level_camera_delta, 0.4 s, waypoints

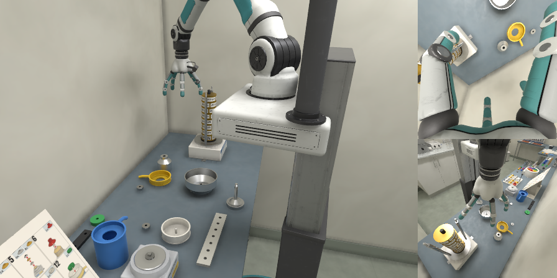R -117 349 1328, 0 100 0, -97 0 24, 153, tips 0 -85 147, 113 -37 129, 50 68 147, -50 68 147, -113 -36 130. Base. Camera 749, 0 41 91, 100 -1 0

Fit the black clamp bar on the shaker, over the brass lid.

R459532429500500500471t500512500i500500500m489486500r510487500l500500500 B500500500
